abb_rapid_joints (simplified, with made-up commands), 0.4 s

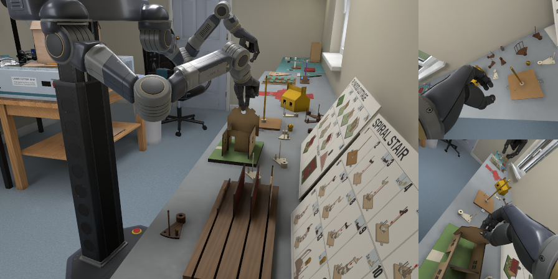R joints -1 67 -64 71 81 -65 -35, 461 180 155, 4 15 -99, -7 99 14, 0, tips 15 39 124, 27 50 124, 6 52 125, -10 41 59, -20 38 54. L joints 95 70 -45 105 62 -101 19, 359 521 281, 2 -1 -100, -87 -49 -1, 18, tips 15 -30 125, 23 -63 125, 6 -63 125, -10 -40 66, -21 -39 60. Torso joints 560. Base. Camera 817 -878 438, -40 85 -35, 91 42 0
T_ROB_R: MoveAbsJ [-0.8,67.4,-63.6,70.6,81.3,-65.3,-35.4], v10, fine, tool0;
T_ROB_R: g_MoveTo 0.0;
T_ROB_R: Set_thumb [15.0,39.2,123.6];
T_ROB_R: Set_index [27.3,50.1,123.8];
T_ROB_R: Set_middle [6.5,51.9,125.5];
T_ROB_R: Set_ring [-9.6,40.8,58.7];
T_ROB_R: Set_little [-20.3,37.8,53.8];
T_ROB_L: MoveAbsJ [94.8,70.3,-45.3,105.1,61.9,-101.0,18.7], v10, fine, tool0;
T_ROB_L: g_MoveTo 17.5;
T_ROB_L: Set_thumb [14.6,-30.4,124.6];
T_ROB_L: Set_index [23.3,-63.0,125.1];
T_ROB_L: Set_middle [6.4,-62.9,125.0];
T_ROB_L: Set_ring [-9.9,-40.4,66.0];
T_ROB_L: Set_little [-21.3,-39.0,59.6];
Set_torso [560.1];
Set_base [0.0,0.0,0.0];

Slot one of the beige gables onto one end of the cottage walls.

T_ROB_R: MoveAbsJ [-0.9,66.9,-63.8,70.3,81.0,-65.0,-35.8], v10, fine, tool0;
T_ROB_R: Set_thumb [19.2,70.1,107.8];
T_ROB_R: Set_index [20.2,36.9,117.1];
T_ROB_R: Set_middle [4.9,34.5,114.4];
T_ROB_R: Set_ring [-9.9,40.2,58.9];
T_ROB_R: Set_little [-19.6,37.8,54.0];
T_ROB_L: MoveAbsJ [94.8,70.4,-45.2,105.1,61.9,-101.0,18.7], v10, fine, tool0;
T_ROB_L: g_MoveTo 17.7;
T_ROB_L: Set_thumb [14.7,-30.1,124.7];
T_ROB_L: Set_index [23.3,-63.2,125.2];
T_ROB_L: Set_middle [6.4,-63.1,125.1];
T_ROB_L: Set_ring [-9.9,-40.4,66.1];
T_ROB_L: Set_little [-21.0,-39.0,59.7];
